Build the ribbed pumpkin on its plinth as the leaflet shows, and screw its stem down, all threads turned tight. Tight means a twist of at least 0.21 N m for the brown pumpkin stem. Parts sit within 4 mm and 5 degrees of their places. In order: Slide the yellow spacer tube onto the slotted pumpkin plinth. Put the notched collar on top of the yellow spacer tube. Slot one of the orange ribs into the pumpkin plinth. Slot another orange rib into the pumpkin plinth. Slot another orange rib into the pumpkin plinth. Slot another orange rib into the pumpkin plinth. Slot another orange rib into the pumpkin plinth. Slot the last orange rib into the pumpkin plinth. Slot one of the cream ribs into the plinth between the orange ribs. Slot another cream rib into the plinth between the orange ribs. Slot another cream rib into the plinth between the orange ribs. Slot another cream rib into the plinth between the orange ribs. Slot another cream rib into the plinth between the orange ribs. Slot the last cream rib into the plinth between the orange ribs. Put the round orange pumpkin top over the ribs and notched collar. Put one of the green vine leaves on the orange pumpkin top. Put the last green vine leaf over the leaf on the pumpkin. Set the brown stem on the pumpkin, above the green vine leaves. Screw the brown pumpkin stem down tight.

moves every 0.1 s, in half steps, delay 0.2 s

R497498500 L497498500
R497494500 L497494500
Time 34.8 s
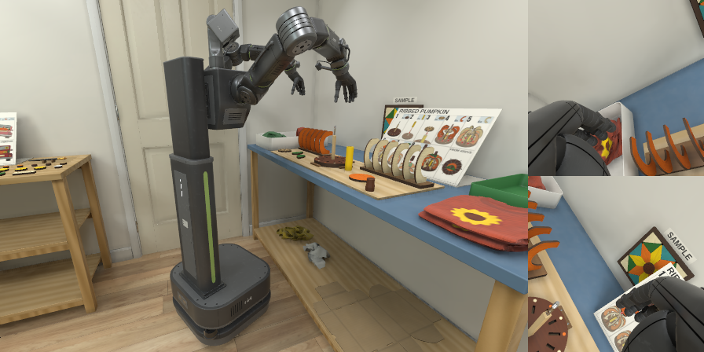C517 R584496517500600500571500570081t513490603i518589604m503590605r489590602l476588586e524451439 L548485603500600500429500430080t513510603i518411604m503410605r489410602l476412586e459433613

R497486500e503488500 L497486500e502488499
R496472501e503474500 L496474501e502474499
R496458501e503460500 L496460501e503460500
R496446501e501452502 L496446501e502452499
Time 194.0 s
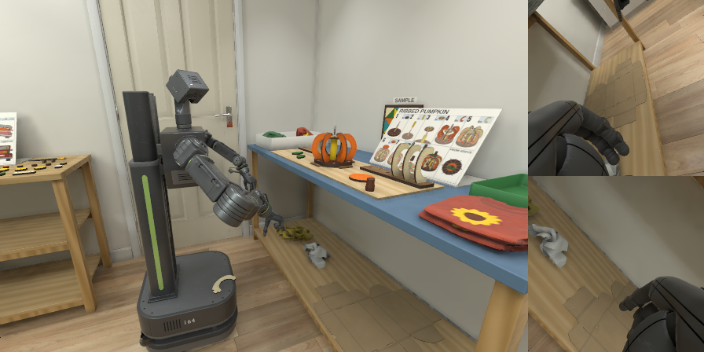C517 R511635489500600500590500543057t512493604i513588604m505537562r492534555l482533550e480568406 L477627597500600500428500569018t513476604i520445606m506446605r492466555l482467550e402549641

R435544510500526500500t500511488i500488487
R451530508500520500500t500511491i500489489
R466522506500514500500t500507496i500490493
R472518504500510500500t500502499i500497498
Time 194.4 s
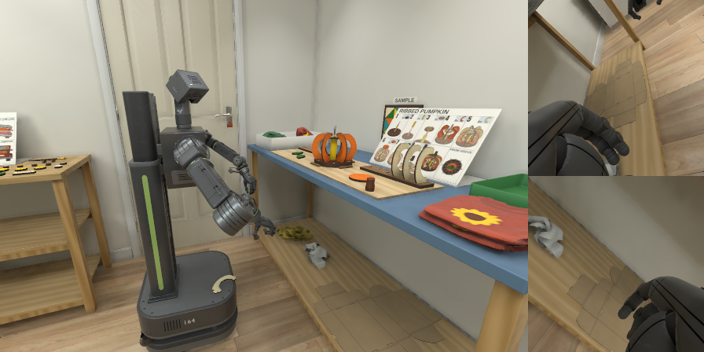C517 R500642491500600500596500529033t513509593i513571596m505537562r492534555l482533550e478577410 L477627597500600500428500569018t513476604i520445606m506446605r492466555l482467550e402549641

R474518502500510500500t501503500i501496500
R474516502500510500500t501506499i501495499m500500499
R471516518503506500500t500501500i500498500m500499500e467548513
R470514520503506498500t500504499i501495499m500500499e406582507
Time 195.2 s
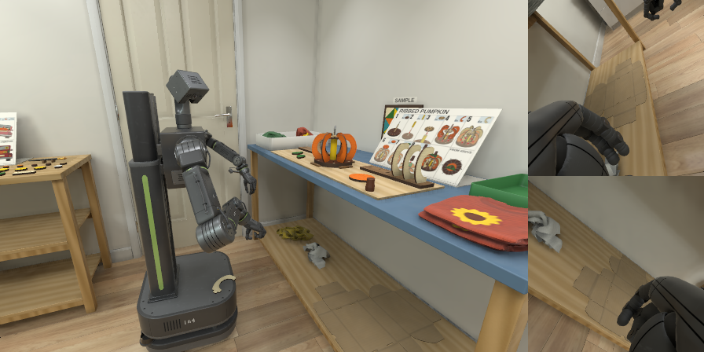C517 R489648495499600502599500517019t514517590i514561591m505537562r492534555l482533550e463594414 L477627597500600500428500569018t513476604i520445606m506446605r492466555l482467550e402549641

R416558507499534498500i500502501e337544561
R401566513499540498500e326530576
R391572516499544498500e320512591
R387574517499544498500e325492601
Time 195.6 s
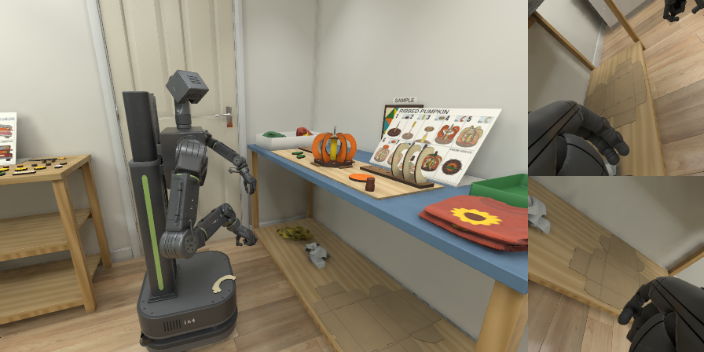C517 R477658495499600501600501498020t514517590i514562591m505537563r492534555l482533550e432607422 L477627597500600500428500569018t513476604i520445606m506446605r492466555l482467550e402549641

R387576517499544498500e355480597
R391582516499542498500e398480584
R405592515500536500500e449494568
R423602514500530500500e495512549
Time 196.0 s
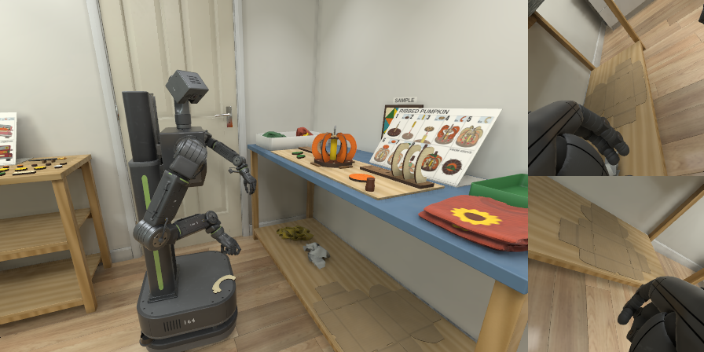C517 R458671498500600500596500471020t514517590i514562592m505537563r492534555l482533550e402608438 L477627597500600500428500569018t513476604i520445606m506446605r492466555l482467550e402549641

R446608509500522500500e520524542
R468606505500514500500e531526539
R483584501
R493558501
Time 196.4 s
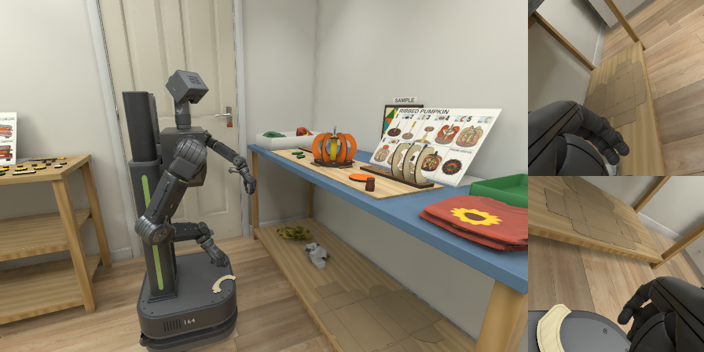C517 R445690500500600499589499454020t514517590i514562592m505537563r492534555l482533550e398608449 L477627597500600500428500569018t513476604i520445606m506446605r492466555l482467550e402549641

R497530500
hold
hold
hold
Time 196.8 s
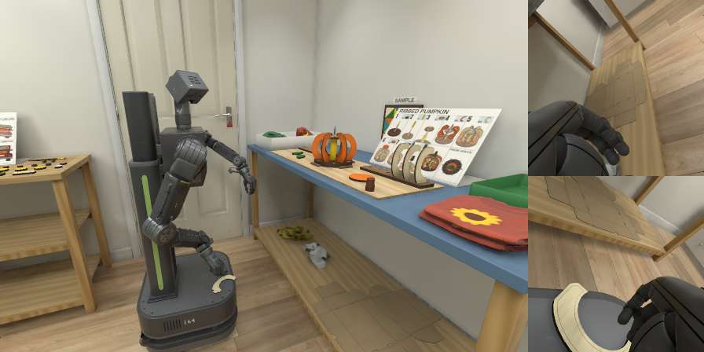C517 R443700500500600499588499453020t514517590i514562592m505537563r492534555l482533550e402611454 L477627597500600500428500569018t513476604i520445606m506446605r492466555l482467550e402549641

hold
hold
R502500499
hold
hold
R500500500
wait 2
R500514500500500497500
R500530500499500496500
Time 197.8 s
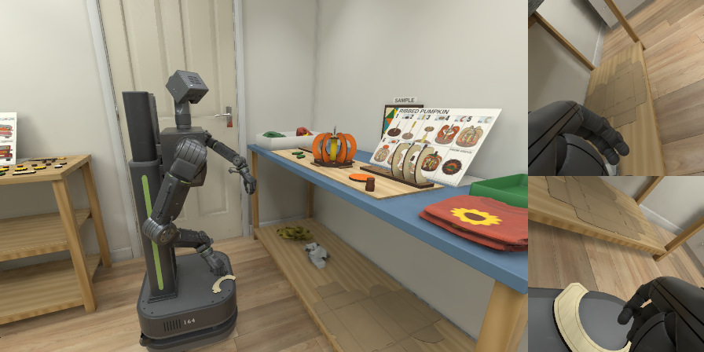C517 R444700501500600500588500453020t514517590i514562592m505537563r492534555l482533550e402612454 L477627597500600500428500569018t513476604i520445606m506446605r492466555l482467550e402549641

R500542500496500495500
R499542498
R499536498
R500528500
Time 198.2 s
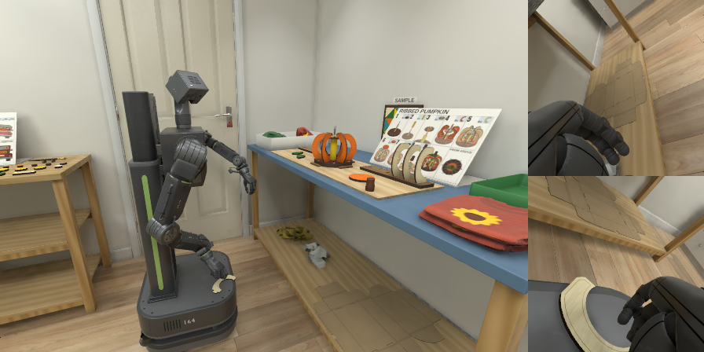C517 R444705501502600498588497453020t514517590i514562592m505537563r492534555l482533550e404613457 L477627597500600500428500569018t513476604i520445606m506446605r492466555l482467550e402549641

hold
Rt500503500i500497500
Rt500505500i500495500
R499500498i500495500
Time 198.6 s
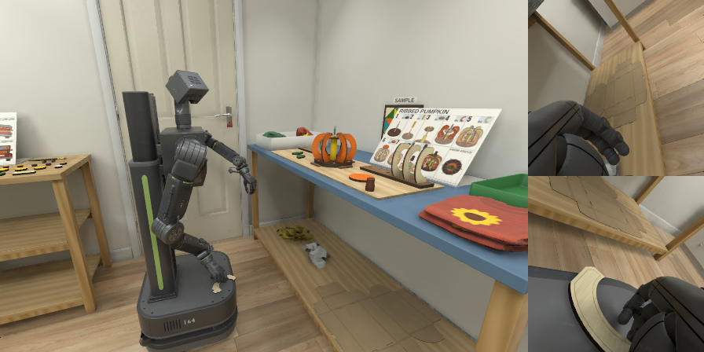C517 R444710501503600498588497453020t514517590i514562592m505537563r492534555l482533550e407614460 L477627597500600500428500569018t513476604i520445606m506446605r492466555l482467550e402549641

Rt501503500i501495500
Ri501495500
Rt501501500i501495500
Rt500502500i500495500
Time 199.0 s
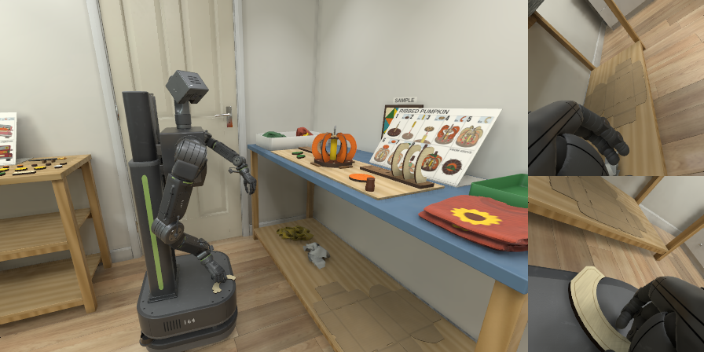C517 R444710501502600498588497453012t514521590i514556592m505537563r492534555l482533550e407614460 L477627597500600500428500569018t513476604i520445606m506446605r492466555l482467550e402549641

Rt500503500i500495500
Rt499500500i500499499
Rt500503499i501496498m500500498r500500499l500500499
Rt500504498i501495497m500500497r500500497l500500498
Rt501505498l501500498
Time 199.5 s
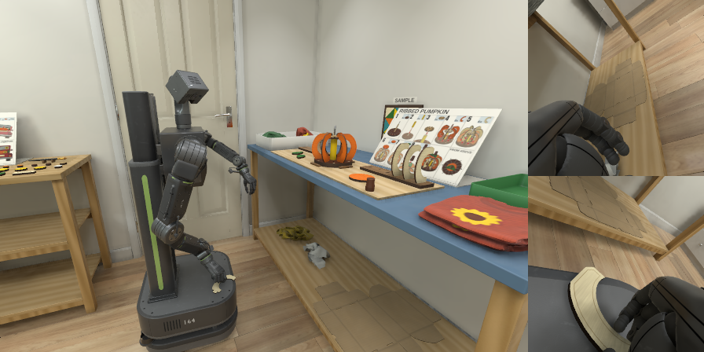C517 R444710501502600498588497453010t514522591i515553593m505536563r492534555l482533550e407614460 L477627597500600500428500569018t513476604i520445606m506446605r492466555l482467550e402549641

Rm500500497l501500498
Rm500500497r500500498l501500498
Rt500504498r500500498l500500498
Rm500500497r500500498l500500498
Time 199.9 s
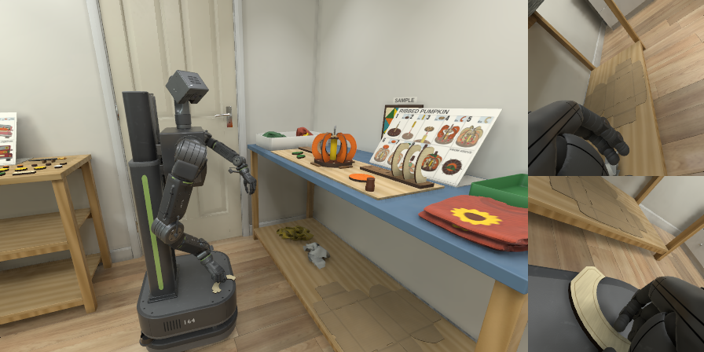C517 R443710500502600498588497453010t515523591i515554592m505537560r492534552l483533548e407614460 L477627597500600500428500569018t513476604i520445606m506446605r492466555l482467550e402549641

hold
Rm500500498r500501498l500501498
hold
Rm500501498
R500500500500500497500t500503499i501495498m500501499
R500498500498500494500t500501500i500498500m500500501
R500496500497500492500t500499500i500501500m500499501r500500501l500500501
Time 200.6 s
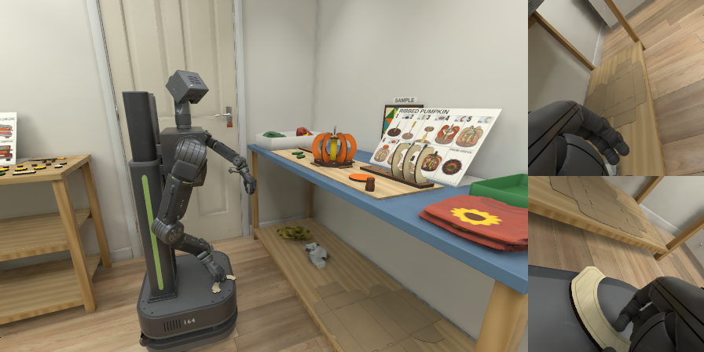C517 R444710500502600498588497453010t515523591i515554592m505537555r492534549l482534544e407614460 L477627597500600500428500569018t513476604i520445606m506446605r492466555l482467550e402549641

Rt500498500i500502500
hold
R506500495t500500499i500503500m500500503r500500502l500500501
R514500492t500501500m500500505r500499504l500499503
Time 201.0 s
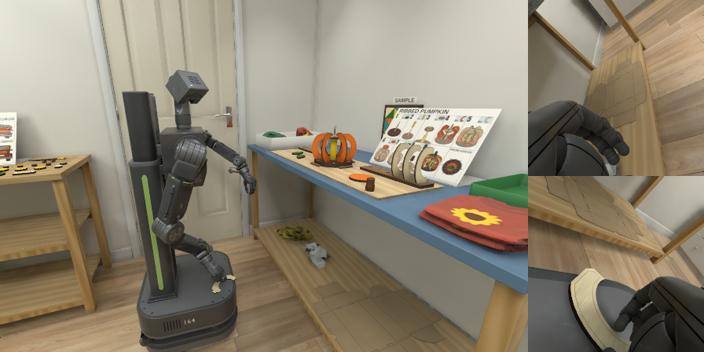C517 R444709501506600496588493453011t515522591i515554592m505537555r492534549l482534545e407614461 L477627597500600500428500569018t513476604i520445606m506446605r492466555l482467550e402549641

R521500488i500501499m500500505l500499503
R526498485m500500504r500500504l500499503
R529500482r500500502
R529500482
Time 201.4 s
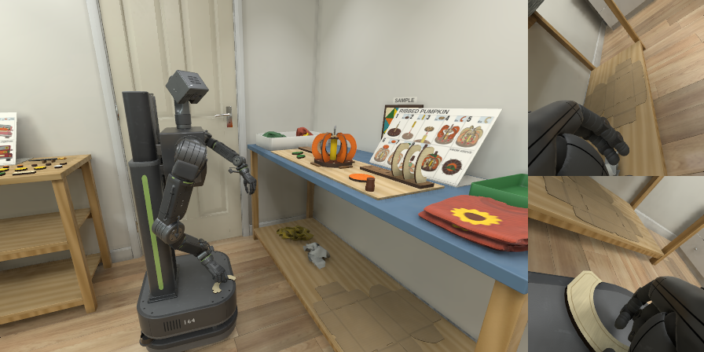C517 R446709499506600496588493453012t515522591i515557592m505536560r492534553l482533547e407615460 L477627597500600500428500569018t513476604i520445606m506446605r492466555l482467550e402549641

R529500482
R529500482
R532500483l500500501
R532500483
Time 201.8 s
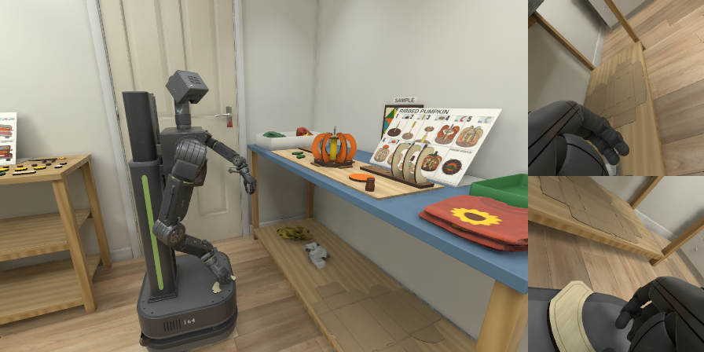C517 R451709496506600496588493453012t515522591i515557591m505536562r492534555l482532549e409615458 L477627597500600500428500569018t513476604i520445606m506446605r492466555l482467550e402549641

R526500485m500500501
R520500487
hold
hold
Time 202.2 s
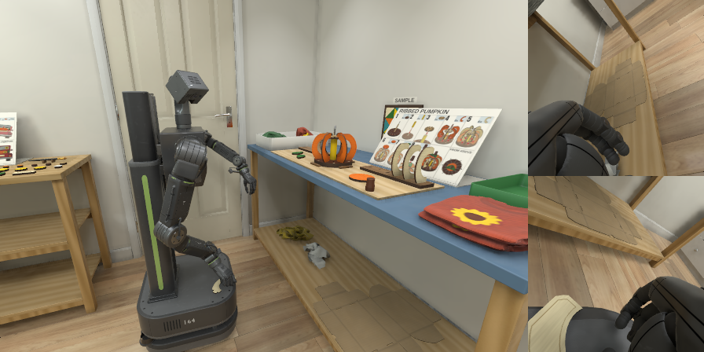C517 R456709493506600496588493453012t515522591i515557591m505536562r492534555l482532550e411615456 L477627597500600500428500569018t513476604i520445606m506446605r492466555l482467550e402549641

R502498499
hold
hold
R499488498
R494474502
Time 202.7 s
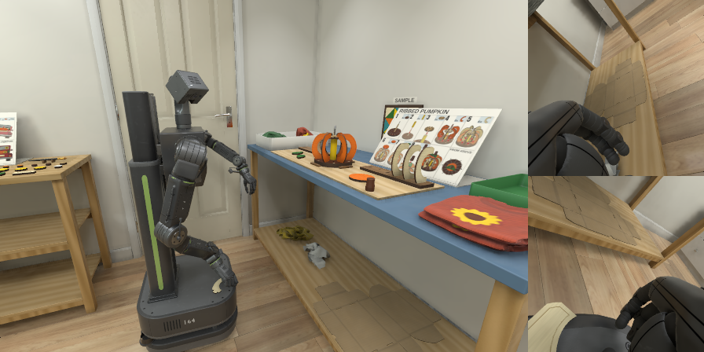C517 R458709493506600496588493453012t515522591i515557591m505536562r492534555l482532550e412616455 L477627597500600500428500569018t513476604i520445606m506446605r492466555l482467550e402549641

R481464512501502502500
R466464524502502503500
R450470534505502506500
R444476539505502506500
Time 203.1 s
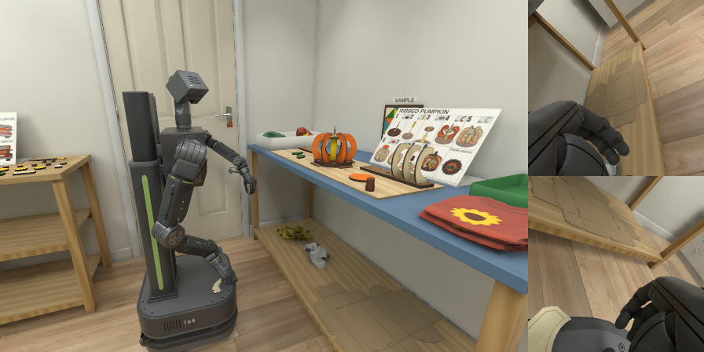C517 R457705493506600496588493453012t515522591i515557591m505536562r492534555l482532550e409615453 L477627597500600500428500569018t513476604i520445606m506446605r492466555l482467550e402549641

R449484535503502508500e480492513
R459488529502502506500e493498508
R475494517e502500503
hold
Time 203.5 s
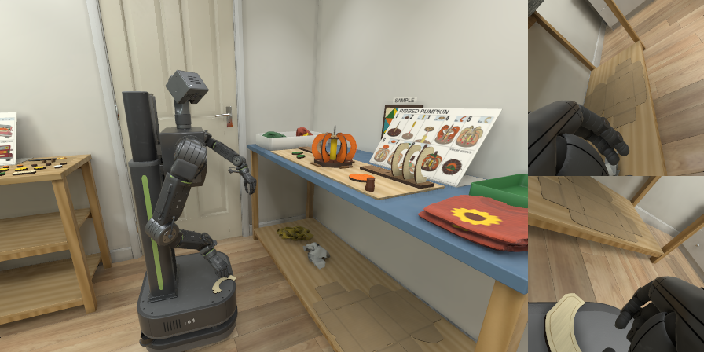C517 R448701500502600499587498451012t515522591i515557591m505536562r492534555l482532550e404612455 L477627597500600500428500569018t513476604i520445606m506446605r492466555l482467550e402549641

hold
hold
hold
Rt500496504i499507504m500501504r499500501
Rt500481511i499524507m499509518r499500511l501500505
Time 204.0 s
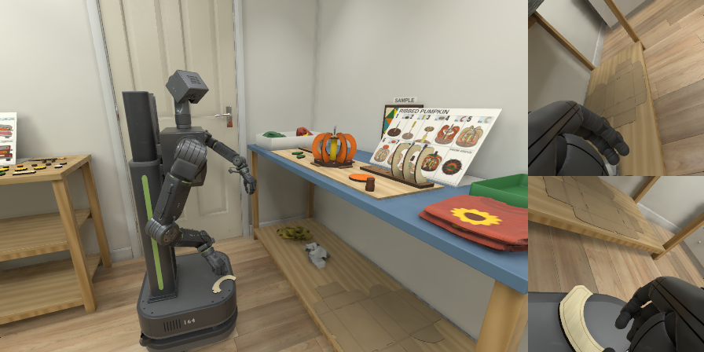C517 R444700502500600499587499451012t515522591i515557591m505536562r492534555l482532550e404612455 L477627597500600500428500569018t513476604i520445606m506446605r492466555l482467550e402549641

Rt499463509i501541503m498538534r497520536l499506525
Rt498453495i504541497m498566526r496556539l495535538
Ri503530491m499566509r497571523l491566520
Rt498480488i503516492r500556502l492567497
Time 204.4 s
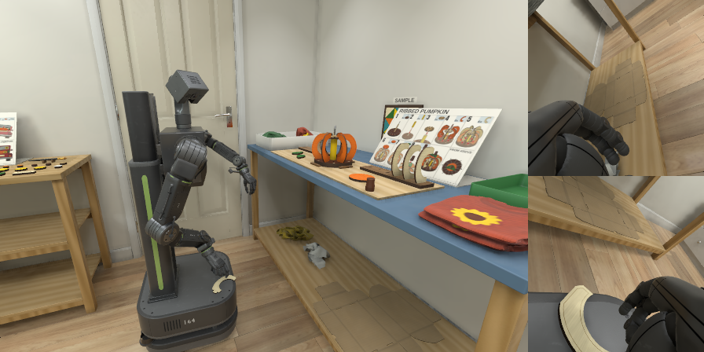C517 R445700502500600499587500451061t514498602i514587598m504554590r491539579l483533565e404612455 L477627597500600500428500569018t513476604i520445606m506446605r492466555l482467550e402549641

Rt500492494i501507496r502526493l496541483
Rt500497497r501513493l501514489
R500502500l501505494
R500514500
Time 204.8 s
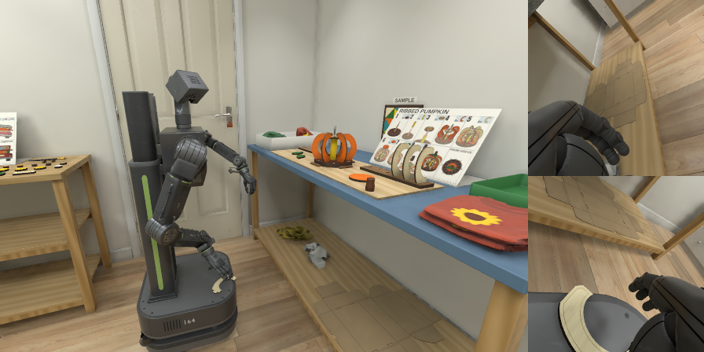C517 R445700502500600499587500451081t513470590i518610590m503610591r489604592l473602574e404612455 L477627597500600500428500569018t513476604i520445606m506446605r492466555l482467550e402549641

R500526500
R502536499502500499500
R502538499
R500526500
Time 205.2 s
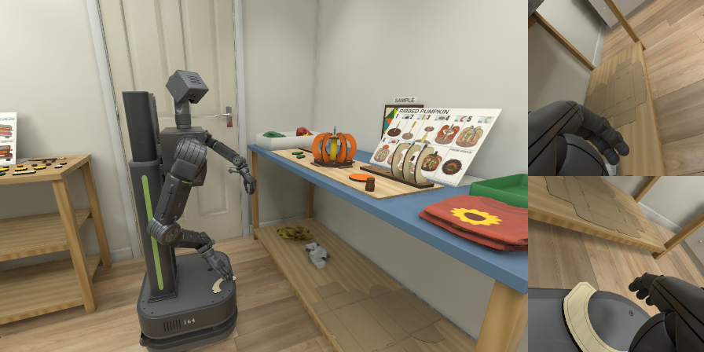C517 R444703502500600499587499451081t513469589i518610590m503611591r489611588l474605569e405613456 L477627597500600500428500569018t513476604i520445606m506446605r492466555l482467550e402549641

R500512500501502502500
hold
Rt500502502i500497503m500497503r500497502l501498503
Rt500508506i500491507m500492507r500491507l502494507
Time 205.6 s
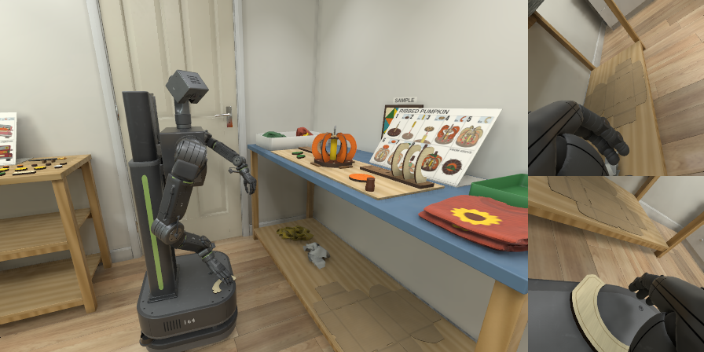C517 R445707502500600500587500451081t513469589i518610590m503611591r489611588l474605569e407614459 L477627597500600500428500569018t513476604i520445606m506446605r492466555l482467550e402549641

Rt500511509i500487510m500488509r500488509l502491510
Rt500510507i500486509m500488508r500488509l502491509
Ri500487508m500487508r500488508l501490508
Rt500504502i500488506m500488506r500488506l500489508
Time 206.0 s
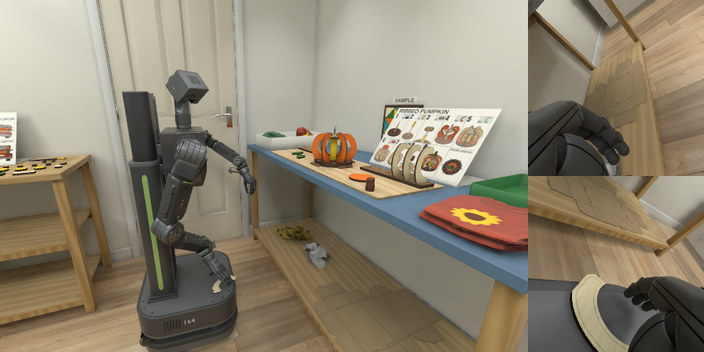C517 R445707502500600500587500450081t513477596i517601598m503602598r489602595l476599577e407614459 L477627597500600500428500569018t513476604i520445606m506446605r492466555l482467550e402549641

Rt500504502i500494503m500490504r500494503
Rt500505503i500495502m500495502r500495501l500496503
Rt500506504m500498501r500497500
Rt500507504m500499500l500499501
